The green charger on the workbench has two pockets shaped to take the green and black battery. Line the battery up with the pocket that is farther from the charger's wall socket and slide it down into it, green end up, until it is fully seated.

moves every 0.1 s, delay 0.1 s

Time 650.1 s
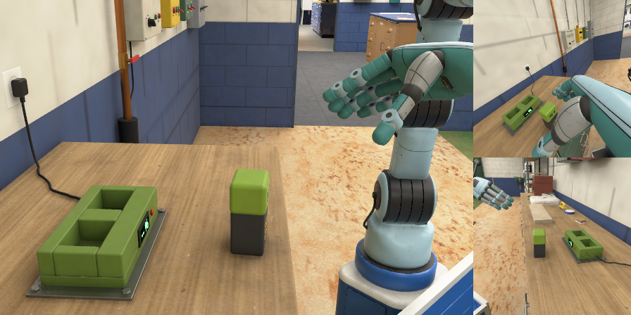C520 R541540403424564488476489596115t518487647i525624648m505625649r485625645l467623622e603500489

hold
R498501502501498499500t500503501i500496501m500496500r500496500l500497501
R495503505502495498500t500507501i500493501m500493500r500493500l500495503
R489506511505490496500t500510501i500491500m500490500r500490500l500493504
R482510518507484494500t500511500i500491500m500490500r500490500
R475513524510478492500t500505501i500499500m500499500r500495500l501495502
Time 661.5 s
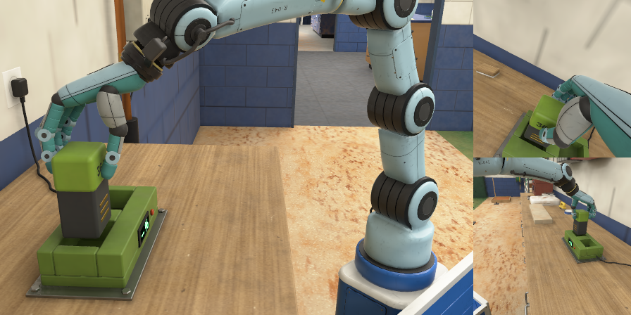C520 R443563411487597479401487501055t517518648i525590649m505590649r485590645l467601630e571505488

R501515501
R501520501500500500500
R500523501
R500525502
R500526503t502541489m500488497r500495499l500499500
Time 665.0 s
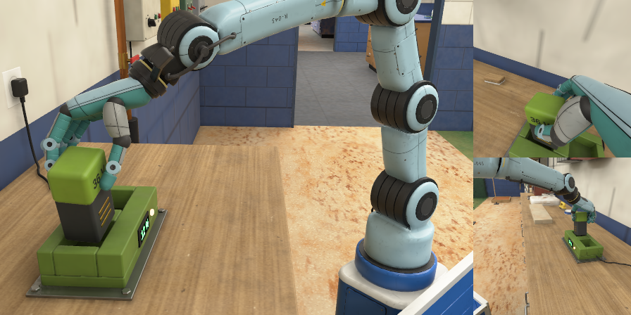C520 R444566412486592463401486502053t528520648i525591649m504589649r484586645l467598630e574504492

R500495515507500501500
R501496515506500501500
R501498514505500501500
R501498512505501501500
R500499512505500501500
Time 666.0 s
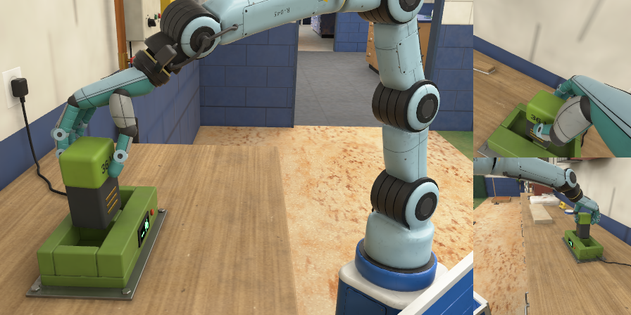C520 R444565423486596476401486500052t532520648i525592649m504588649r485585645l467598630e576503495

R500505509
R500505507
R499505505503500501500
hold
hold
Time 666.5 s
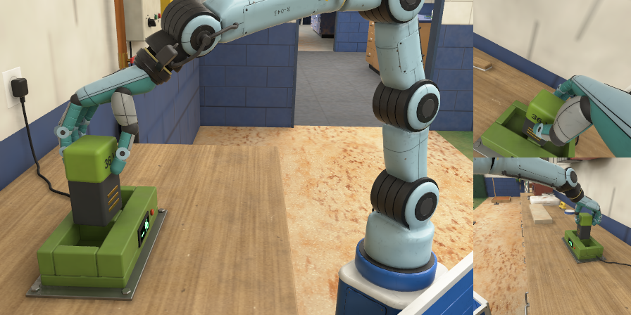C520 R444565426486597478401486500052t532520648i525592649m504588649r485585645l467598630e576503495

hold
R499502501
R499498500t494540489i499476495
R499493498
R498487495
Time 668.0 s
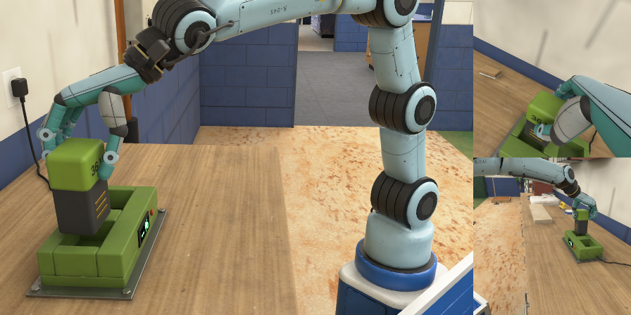C520 R443563413486596475401485498053t530520648i524591650m504588649r485586644l467598630e572504490

hold
R501497498500499500500
R501497495501498499500
R501497493503497499500t496541488i500477495r500496500
R501498492504496499500
R501500493503496499500
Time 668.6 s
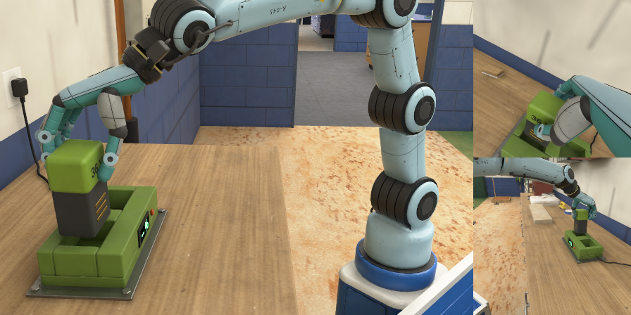C520 R443563411487596477401486496053t530520648i524591650m504588649r485586644l467598630e571505489

R501503495502497499500
R501505498
R501507500
R501508501
R501508502
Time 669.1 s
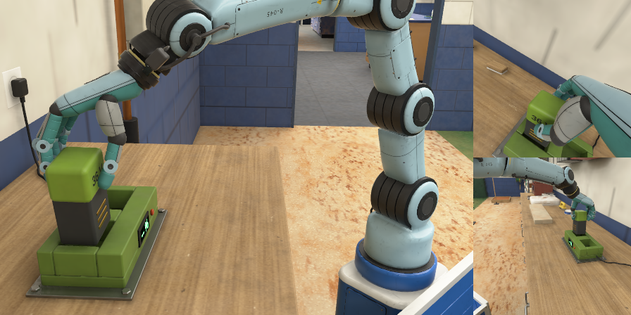C520 R443565409489597479401487492053t530520648i524591650m504589649r484586645l467598630e570506488

R501506501
R500503501
hold
hold
R501497500
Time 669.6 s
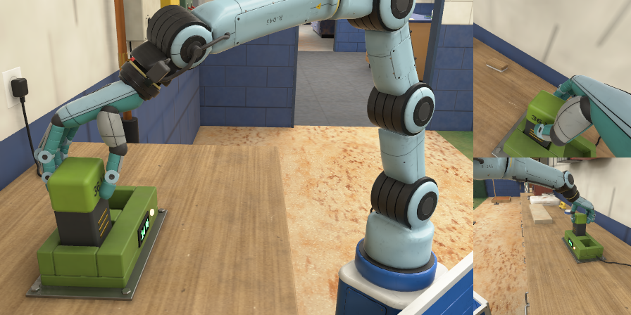C520 R443569410489597479401487492053t530520648i524591650m504589649r484586645l467598630e569506488

hold
hold
R501499502
R501502503499500500500
R501505505498501500500
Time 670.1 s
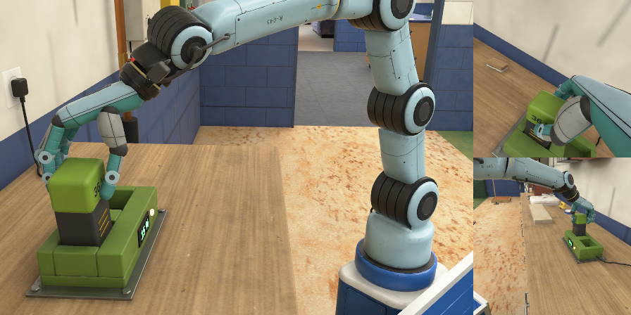C520 R443569410489597479401487492053t530520648i524591650m504589649r484586645l467598630e569506488

R501507506497501500500
R501508507497501500500
R501508507497501500500
R501507506
R501506505r501494499
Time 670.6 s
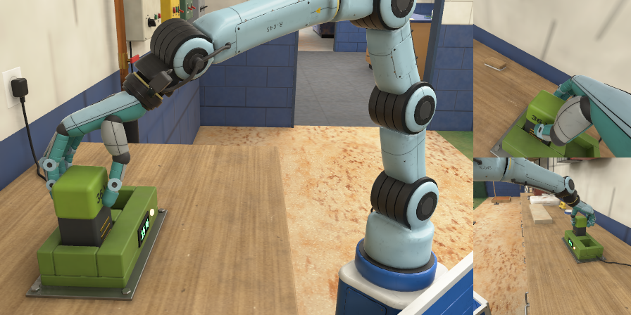C520 R444574412489596476401487493053t530520648i524591649m504589649r484586645l467598630e570505489

R501504504499500500500
R501503503
R501503502
hold
hold
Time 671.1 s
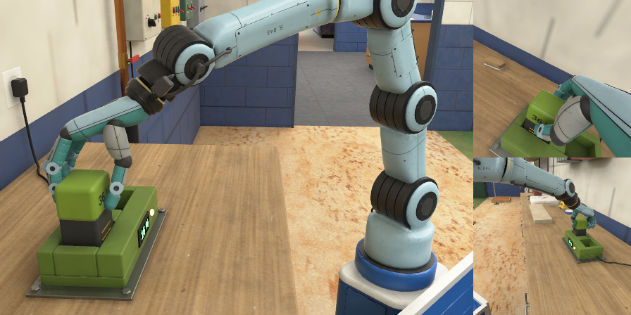C520 R444575413489596474401487494053t530520648i524592649m504589649r485586645l467598630e571505490

hold
R500504499t496531493i501482497m500492498r500495499
Rt498511498i500494499m500497499r500498500
Rt500499500i499500500m501500500r500501500
Ri500501500m500501500l500501500
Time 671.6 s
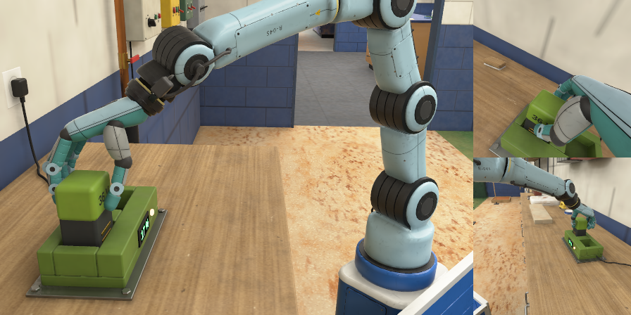C520 R444576413489596474401487494054t530520648i524593649m504589649r484586646l467598630e571505490

Rr500501500l500502500
Rt499500500i500501500m500501500r500501500l500502500
Rt500498500i500502500m500503500r500503500l500503500
Rt496493500i500506500m501507500r500507500l501504500
Rt492491500i500509500m501509500r501512499l501506499
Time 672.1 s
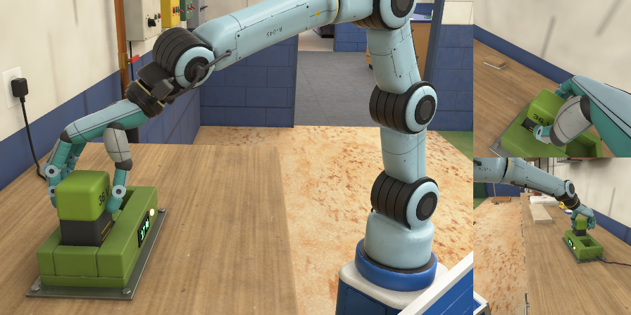C520 R444576413489596475401487494060t530517648i524595650m504593649r484590646l467602630e570505490

Rt491491500i501510500m501510500r501513499l501508498
Rt493495500r500510499l500507498
Rt495498500i500502500r500505500l499506498
R500499500t497499500r500502500
R500494501500501500500t498496500i500503500m500504500r500504500l500504498
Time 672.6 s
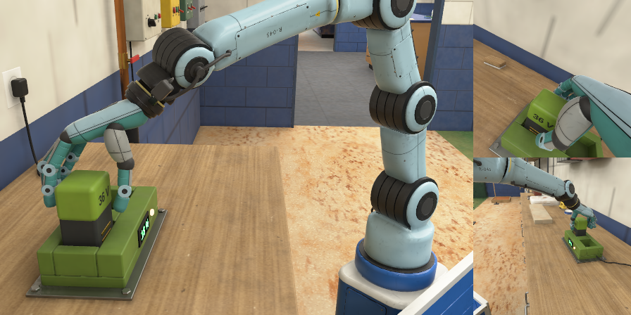C520 R444576413489596475401487494080t519507648i525606650m505604649r485605645l467612628e570505490

R500486501501502500500t499493500i500506500m500508500r500507500l500506497
R501472502501503500500t500491500i500509500m500510500r500510500l500508496
R502460503502505500500t500491500i500508500m500509500r500509500
R503449505502506500500
R506445508502507499500
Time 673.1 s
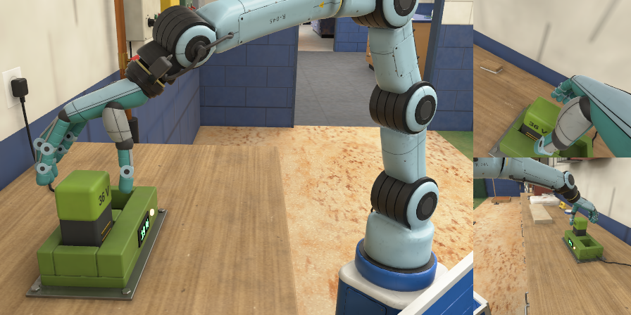C520 R444566414488596476401487498103t518496648i525616650m505615650r485616645l467619625e572505490

R516448513502507499500l500501500
R528456518502507499500
R534468520502506500500l500499501
R533478520502505500500
R525486515l500498501
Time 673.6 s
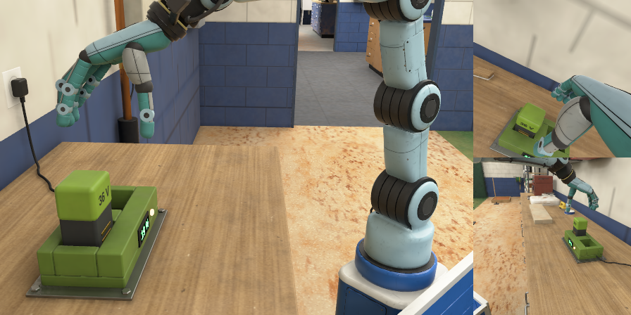C520 R453547421486597480401488508105t518494648i525617650m505617649r485617645l467619624e580502494

R518491510501502499500
R509496505
R504498502501501500500
R501500501
hold
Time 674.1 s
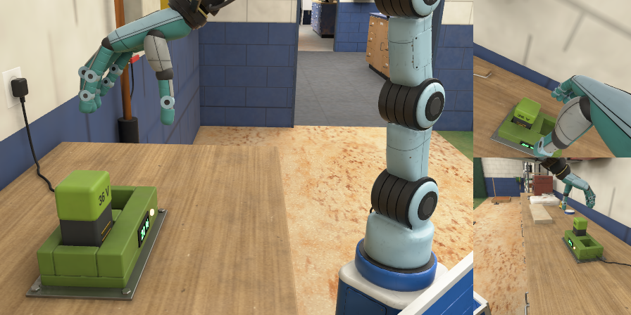C520 R459544424486597482401488510105t518494648i525617650m505617649r485617645l468616626e586500498

hold
hold
hold
R500501500
hold
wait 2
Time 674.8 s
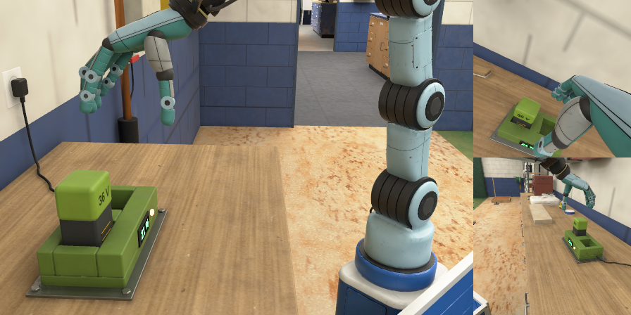C520 R459544425486597482401488511105t518494648i525617650m505617649r485617645l468616626e586500498

hold
hold
hold
hold
hold
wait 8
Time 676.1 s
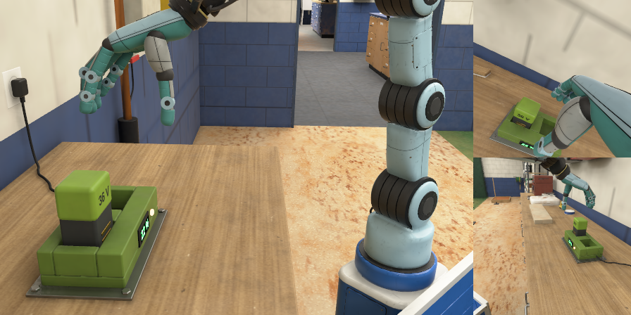C520 R459544425486597482401488511105t518494648i525617650m505617649r485617645l468616626e586500498

done
